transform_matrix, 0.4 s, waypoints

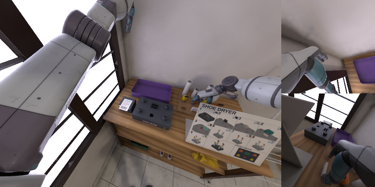R 567 -495 97, -15 7 -99, 39 92 0, 46, tips 21 12 153, 21 103 155, 8 54 93. L 924 47 549, -26 22 -94, -96 -4 26, 119, tips 21 14 152, 30 -130 154, 6 -130 154. Base. Camera 133 -4 711, 69 -3 -72, -5 -100 0
right matrix: -0.908 0.390 -0.153 0.567 0.384 0.921 0.068 -0.495 0.167 0.003 -0.986 0.097; gripper: 0.046; thumb: 0.021 0.012 0.153; index: 0.021 0.103 0.155; middle: 0.008 0.054 0.093
left matrix: -0.020 -0.964 -0.264 0.924 -0.973 -0.042 0.225 0.047 -0.228 0.261 -0.938 0.549; gripper: 0.119; thumb: 0.021 0.014 0.152; index: 0.030 -0.130 0.154; middle: 0.006 -0.130 0.154
base: 0.000 0.000 0.000

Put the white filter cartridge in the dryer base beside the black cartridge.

right matrix: -0.909 0.385 -0.156 0.568 0.381 0.923 0.059 -0.495 0.167 -0.006 -0.986 0.060; index: 0.021 0.104 0.155; middle: 0.008 0.055 0.092
left thumb: 0.021 0.013 0.152
